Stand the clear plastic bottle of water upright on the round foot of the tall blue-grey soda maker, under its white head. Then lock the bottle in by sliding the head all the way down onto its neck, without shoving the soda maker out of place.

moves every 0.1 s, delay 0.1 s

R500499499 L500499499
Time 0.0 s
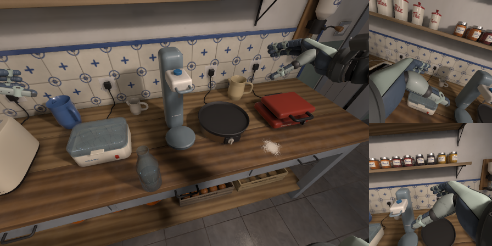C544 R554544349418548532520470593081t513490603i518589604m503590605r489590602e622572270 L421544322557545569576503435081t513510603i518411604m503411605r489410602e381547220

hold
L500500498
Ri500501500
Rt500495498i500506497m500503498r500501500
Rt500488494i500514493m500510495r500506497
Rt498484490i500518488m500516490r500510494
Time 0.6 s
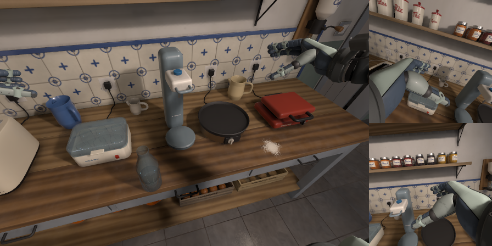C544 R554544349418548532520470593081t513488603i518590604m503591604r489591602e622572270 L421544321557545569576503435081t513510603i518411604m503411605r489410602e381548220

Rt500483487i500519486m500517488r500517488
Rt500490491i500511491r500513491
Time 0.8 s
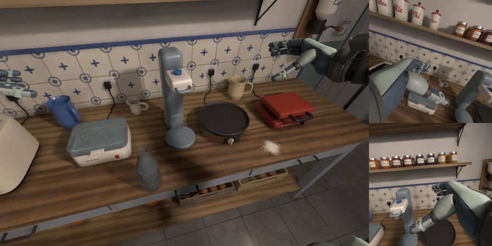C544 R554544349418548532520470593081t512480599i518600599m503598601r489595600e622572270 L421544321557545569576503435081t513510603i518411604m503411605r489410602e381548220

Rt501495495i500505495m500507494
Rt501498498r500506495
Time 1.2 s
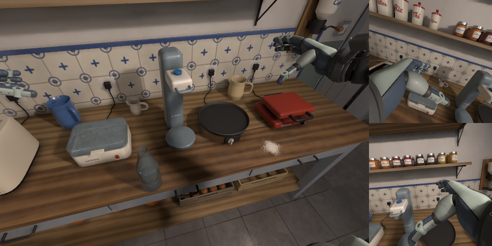C544 R554544349418548532520470593081t513470590i518610590m503610591r489608590e622572270 L421544321557545569576503435081t513510603i518411604m503411605r489410602e381548220

R494505497500499500500t500504504i500494504m500495504
R488512495499499500500i500495504m500495504
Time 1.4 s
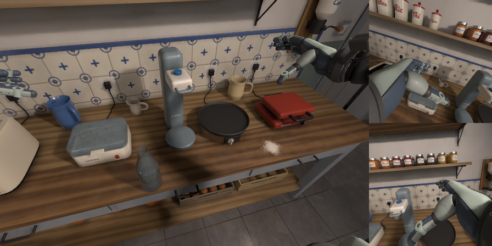C544 R554544349418548532520470593081t513469590i518609591m503610591r489610589e622572270 L421544321557545569576503435081t513510603i518411604m503411605r489410602e381548220

R478521493497498500500i500499501m500499500
R470529491496496500500t500505503i500496502m500498500
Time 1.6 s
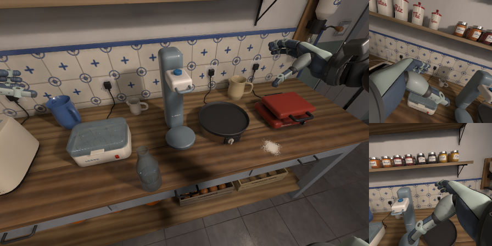C544 R551547348418548532519471594081t513472593i518605594m503607594r489606592e622573270 L421544321557545569576503435081t513510603i518411604m503411605r489410602e381548220

R466534490496496501500t500499499i500499500m500499501
R464536489496496501500t500501500i500499501m500500501
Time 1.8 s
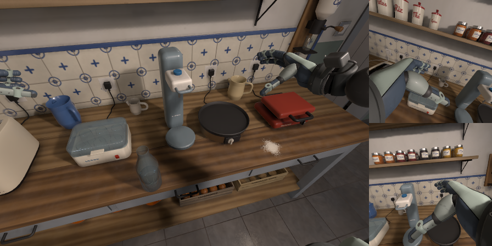C544 R545553346417549528516474595081t513474594i518604594m503606594r489605592e622574270 L421544321557545569576503435081t513510603i518411604m503411605r489410602e381548220

R464536489496496501500t500507504i500495503m500497502
R463536489496495500500t500500501i500502499m501500500
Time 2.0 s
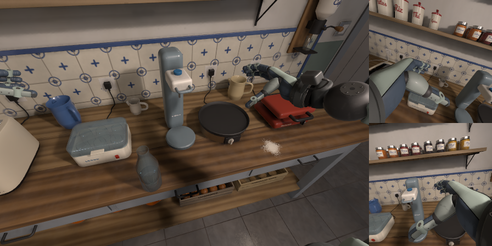C544 R535563343416549523513478597081t513474594i518603595m503606595r489605592e622575271 L421544321557545569576503435081t513510603i518411604m503411605r489410602e381548220

R463536489496495500500t500505503i500498501m500497501
R463536489495496501500t500496498i500504498m500501500
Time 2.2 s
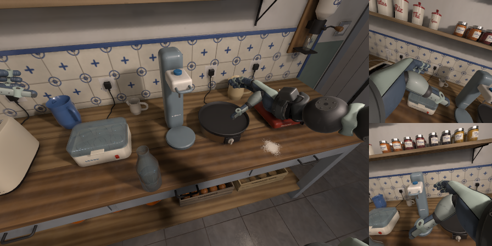C544 R527571341415550518510481598081t513477596i518602596m504604596r489605592e621573273 L421544321557545569576503435081t513510603i518411604m503411605r489410602e381547220

R464536489495496501500i500502499
R464536489496495500500
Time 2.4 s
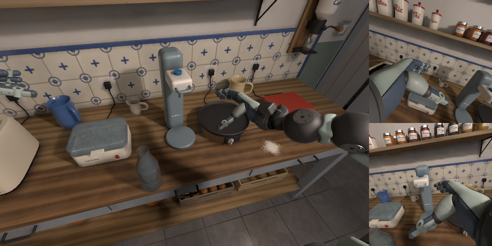C544 R521578339414550515508484598081t513478596i518602596m503604596r489605592e620572275 L421544321557545569576503435081t513510603i518411604m503411605r489410602e381547220

R464537489496495500500 L500499499
R463537490496496501500
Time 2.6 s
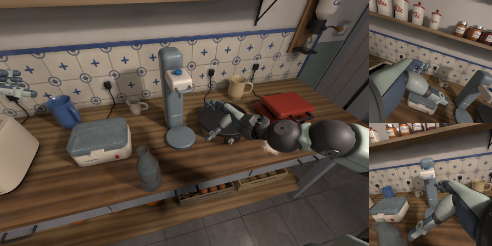C544 R513586337414550510504487599081t513475595i518604595m503605596r489605592e618570280 L421544321557545569576503435081t513510603i518411604m503411605r489410602e381547220

R464536490496496501500
R465537490496496501500e475504535
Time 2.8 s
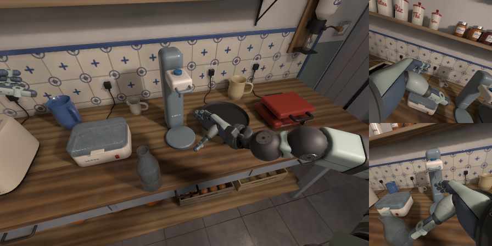C544 R503596334413550505500491600081t513474594i518604594m503605596r489605592e611568290 L421544321557545569576503435081t513510603i518411604m503411605r489410602e381547220

R467539491496496501500e475511533
R471539492496496501500e476516529
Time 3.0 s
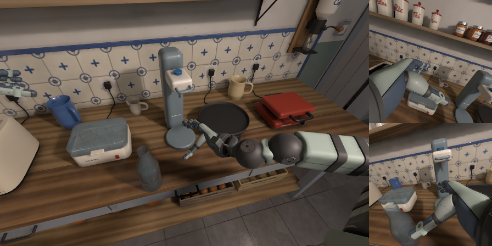C544 R498602332413549502498494600081t513474594i518604594m503605596r489605592e609569294 L421544321557545569576503435081t513510603i518411604m503411605r489410602e381547220

R478538495497497500500e479520523
R485534496498497500500
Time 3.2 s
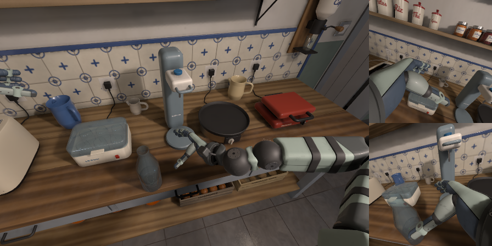C544 R490613330413549496494498600081t513474594i518604594m503605596r489605592e601575302 L421544321557545569576503435081t513510603i518411604m503411605r489410602e381548220

R492525498498498500500
R496514499
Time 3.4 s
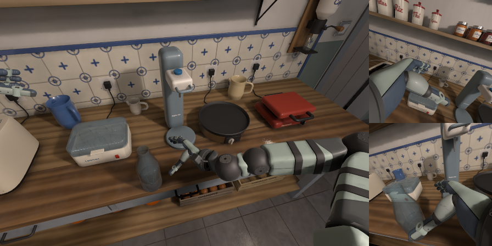C544 R487620329413549494492499600081t513474594i518604594m503605596r489605592e599578304 L421543321557544569576503435081t513510603i518411604m503411605r489410602e381547219

hold
hold
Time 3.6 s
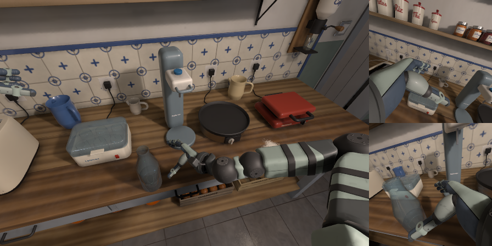C544 R486622329413549493492500600081t513474594i518604594m503605596r489605592e598579305 L421543321557544569576503435081t513510603i518411604m503411605r489410602e381547219

hold
R501500499
Rt500501500i500499501m500499501r500499501
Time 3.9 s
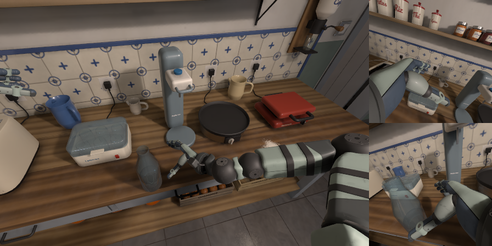C544 R486622329413549493492500600081t513474594i518604594m503605596r489605592e598579305 L421543321557544569576503435081t513510603i518411604m503411605r489410602e381547220

R498501498t500505503i500495504m500495504r500496503
R494503497r500495504
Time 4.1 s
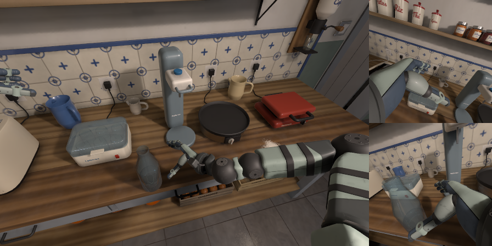C544 R486622329413549493492500600081t513474594i518604595m503605596r489605593e598579305 L421543321557544569576503435081t513510603i518411604m503411605r489410602e381547220

R487507496i500494504m500494504r500495504
R481511495i500493504m500494503r500495503
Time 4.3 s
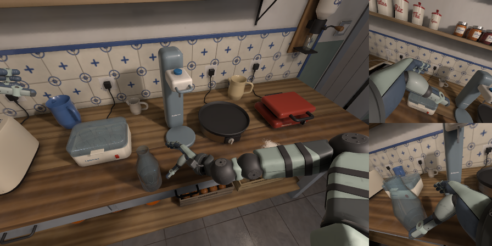C544 R485623329413549493492500600081t513477596i518601597m503601599r489602595e597579306 L421543321557544569576503435081t513510603i518411604m503411605r489410602e381547220

R478513495t500501501i500493504m500494503r500494503
R478513496t500502501i500494503m500495503r500494503
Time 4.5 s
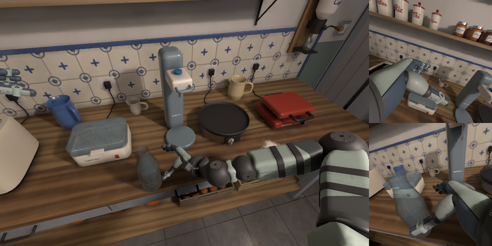C544 R481625328413549493492500600081t513479597i518598599m503598601r489599597e592581309 L421543321557544569576503435081t513510603i518411604m503411605r489410602e381547220

R479512497500500501500t500503502i500495503m500495503r500495503
R479511497t500504502i500495503m500495503r500496503
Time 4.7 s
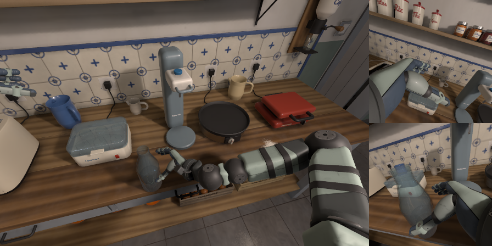C544 R476628327413549493492500600081t513480598i518593602m503595602r490596599e587583312 L421543321557544569576502435081t513510603i518411604m503411605r489410602e381547220

R484508498t500504502i500495502m500495502r500496502
R489505498t500504502i500494502m500495501r500495502
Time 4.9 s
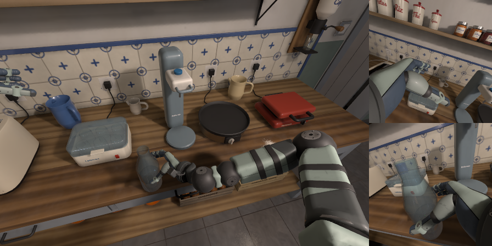C544 R470631327413548493492500600081t513483600i518591604m503591605r490593601e580587315 L421543321557544569576503435081t513510603i518411604m503411605r489410602e381547219

R495502499t500504502i500497501m500495500r500495501e495506501
R499501498t500505502i500502499m500495500
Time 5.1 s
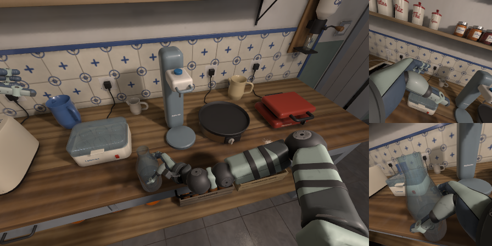C544 R469632327413548493492500600081t513485601i518587605m504589605r490591602e579587316 L421543321557544569576502435081t513510603i518411604m503411605r489410602e381547219

Rt500505502m500495500r500495500
Rt500499500m500494501r500495500
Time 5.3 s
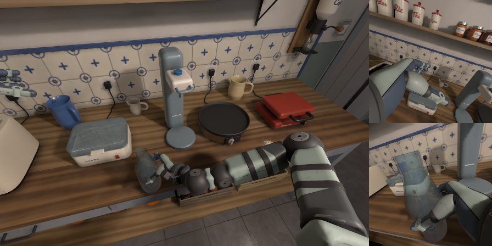C544 R468633326413548493492500600081t513488602i517586605m504585605r490587602e579589316 L421544321557544569576503435081t513510603i518411604m503411605r489410602e381548219

Rm500495500r500495500
Rm500495500r500495500
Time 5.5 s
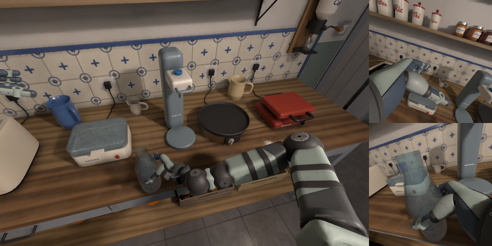C544 R468633326413548493492500600081t513488602i517586605m504583605r490585602e579589316 L421544321557544569576503435081t513510603i518411604m503411605r489410602e381547219

Rm500495499r500495500
Rm500495500r500495500
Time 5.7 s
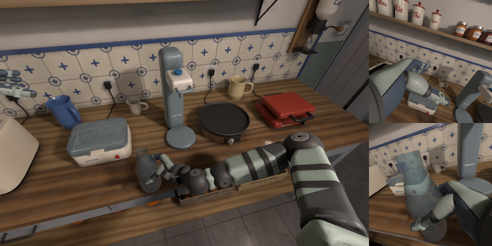C544 R468633326413548493492500600081t513486602i517586605m504580605r490581602e579589316 L421544321557544569576502435081t513510603i518411604m503411605r489410602e381547219

Rt500508502i500498500m500499500r500498500
Rt500515504i500494501m500498500
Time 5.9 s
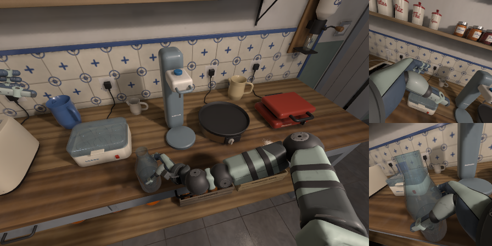C544 R468633326413548493492500600081t513486602i517586605m504578605r490578602e579589316 L421544321557544569576502435081t513510603i518411604m503411605r489410602e381547219

Rt500520504i500491502m500496500
Rm500494500
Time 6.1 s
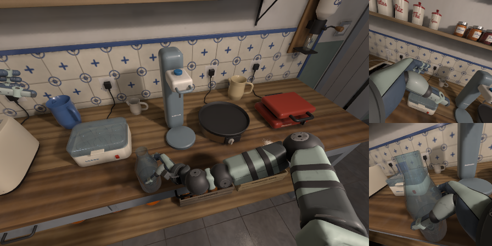C544 R468633326413548493492500600080t513489603i517584606m504579605r490578602e579589316 L421544321557544569576503435081t513510603i518411604m503411605r489410602e381547219

hold
hold
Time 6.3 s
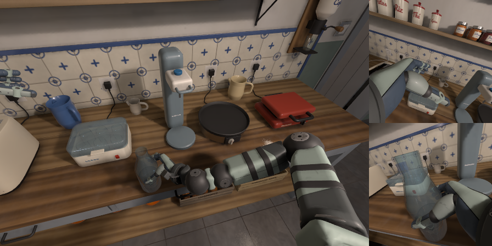C544 R468633326413548493492500600078t513490603i517584606m504579605r490578602e579589316 L421544321557544569576503435081t513510603i518411604m503411605r489410602e381547219

R500496499
R501490499
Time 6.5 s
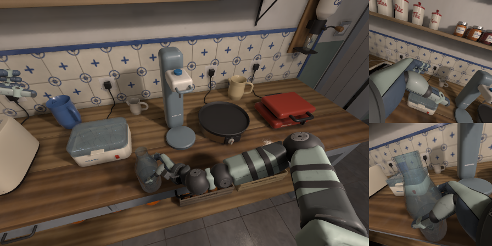C544 R468633326413548493492500600078t513490603i517584606m504578605r490578602e579589316 L421544321557544569576503435081t513510603i518411604m503411605r489410602e381547219

R501479500500501500500
R503472504500503500500
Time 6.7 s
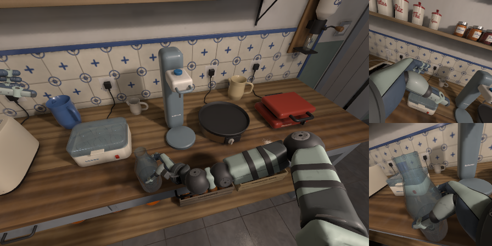C544 R468632326413549493492500600078t511490603i517583606m503578605r490578602e579587316 L421544321557544569576502435081t513510603i518411604m503411605r489410602e381547219

R508474513500507500500t504516504
R513482523500512500500
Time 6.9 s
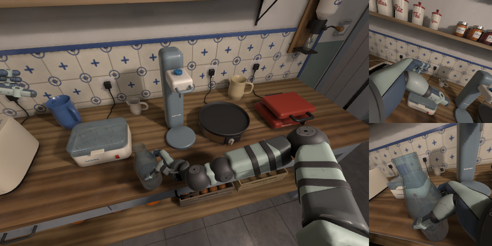C544 R469625328413549496495500600078t511490603i517583606m503578605r490578602e580580316 L421544321557544569576502435081t513510603i518411604m503411605r489410602e381547219

R516491530500516500500
R518498534500518500500
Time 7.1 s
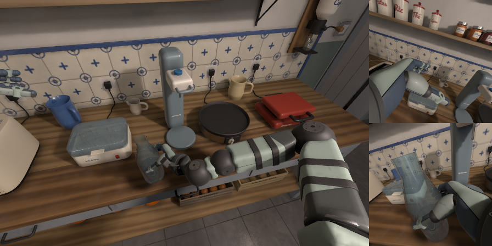C544 R471622333413549502502500600079t511489603i517583606m503578605r490578602e580579316 L421544321557544569576503435081t513510603i518411604m503411605r489410602e381547219

R517501534500518500500e497505501
R517501534500518500500e495507502
